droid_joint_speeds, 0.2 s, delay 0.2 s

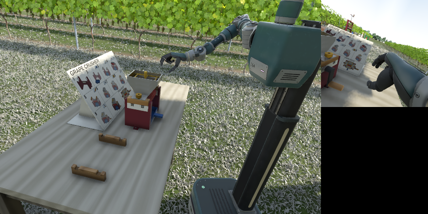R joints 71 109 -108 127 -46 -26 146, 427 -398 976, 60 16 -79, 79 -27 55, 50, tips 15 14 124, 23 79 126, 7 79 125, -10 40 66, -22 39 59. Torso joints 720. Base. Camera 570 740 1325, -10 -87 -48, -99 7 8

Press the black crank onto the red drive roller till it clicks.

[-0.02, -0.03, 0.03, 0.00, 0.05, -0.02, -0.04, 0.47, 0.000, 0.000, 0.000, 0.000, 0.000, 0.000, 0.000, 0.000, 0.000, 0.000, 0.000, 0.000, 0.000, 0.000, 0.000, 0.000, 0.000, 0.000, 0.00]
